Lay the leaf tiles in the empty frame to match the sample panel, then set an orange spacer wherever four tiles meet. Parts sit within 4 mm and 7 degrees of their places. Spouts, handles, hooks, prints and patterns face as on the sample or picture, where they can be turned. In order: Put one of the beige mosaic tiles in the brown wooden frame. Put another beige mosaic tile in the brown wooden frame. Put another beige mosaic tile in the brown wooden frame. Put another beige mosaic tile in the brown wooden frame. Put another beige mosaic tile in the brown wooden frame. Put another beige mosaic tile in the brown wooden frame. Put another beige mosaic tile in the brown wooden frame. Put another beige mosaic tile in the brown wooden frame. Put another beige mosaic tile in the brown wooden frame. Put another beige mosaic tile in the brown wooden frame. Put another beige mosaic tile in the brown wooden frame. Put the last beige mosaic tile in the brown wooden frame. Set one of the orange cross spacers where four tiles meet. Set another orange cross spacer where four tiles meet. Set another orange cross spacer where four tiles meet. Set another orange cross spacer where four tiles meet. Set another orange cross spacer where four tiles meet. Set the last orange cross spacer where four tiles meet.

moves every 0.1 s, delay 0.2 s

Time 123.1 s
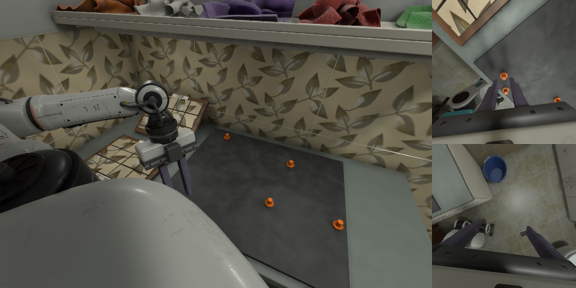C538 R622568208500600500556500417128e595513139 L479608330514597480581500559032e399545318 E556538

L501507501
L500508500
L500508500
L499506500
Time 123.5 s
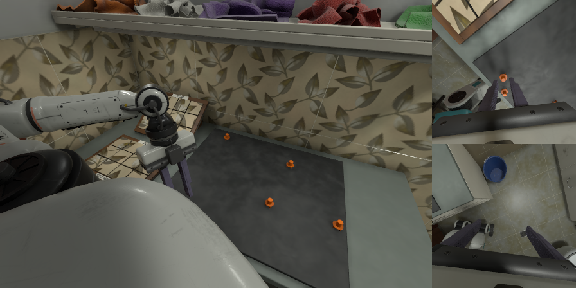C538 R622568208500600500556500417128e595513139 L479611331515597481577500564032e399545317 E556538

L500504500
L500502500500500500475
L500501500
L500501500
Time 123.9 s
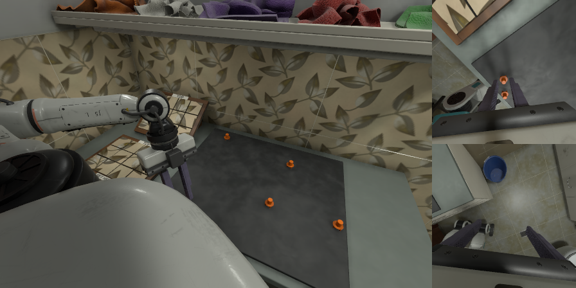C538 R622568208500600500556500417128e595513139 L479613331515597481577500563032e399545317 E556538

hold
hold
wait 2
L500493500
L499485501
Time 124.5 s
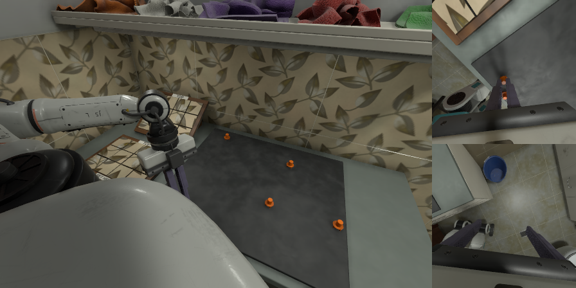C538 R622568208500600500556500417128e595513139 L479613331515597481577500563012e399545317 E556538

L495482503
L490483507500502500500e496504494
L480485514500504500500e496507491
L471486521500506500500
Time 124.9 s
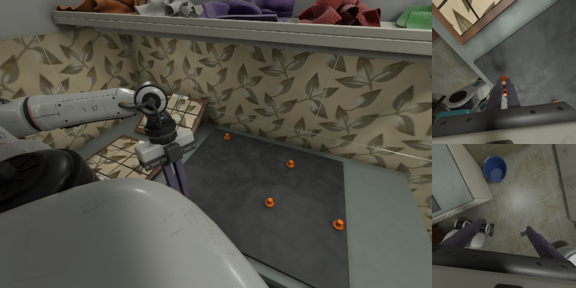C538 R622568208500600500556500417128e595513139 L478608331515597481577500563012e398545316 E556538

L466492524500507500500
L464498525500507501500
L463500526500507501500
L463501526500507501500
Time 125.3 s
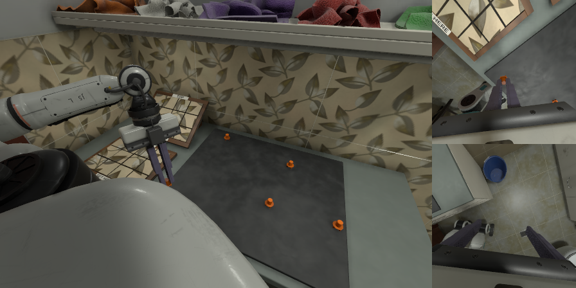C538 R622568209500600500556500417128e595513139 L467603340515597480582499557012e395547311 E556538

L464502526501507501500
L464504526501507501500e499486500
L465508525501507500500e499482501
L469511522500507500500e501491503
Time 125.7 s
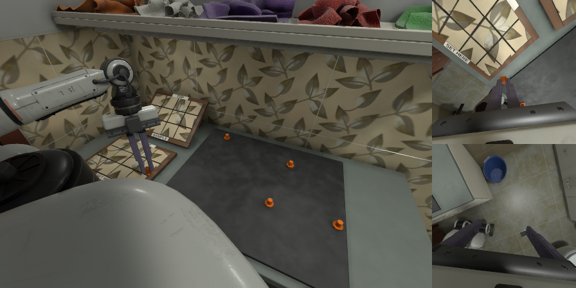C538 R622568208500600500556500417128e595513139 L450603351512597478588500548012e394545309 E556538

L478513517501505501500e501498504
L487513510501503501500e500500503
L493508504e500500501
Le500501500
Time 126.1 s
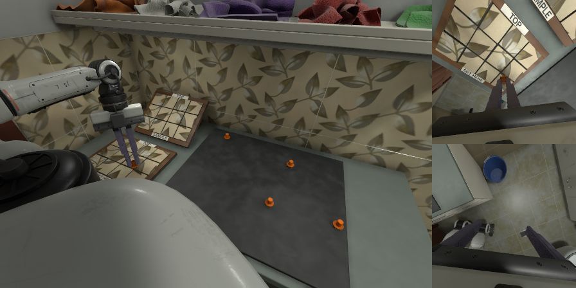C538 R622567208500600500556500417128e595513139 L437607360510597477592500539012e395540310 E556538

hold
L501499500
hold
hold
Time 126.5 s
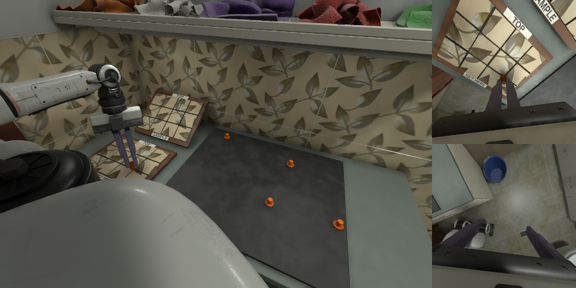C538 R622567208500600500556500417128e595513139 L435609362509597477593500538012e395540310 E556538

L500503501
L500505502
L500504501500501500500
L500503499
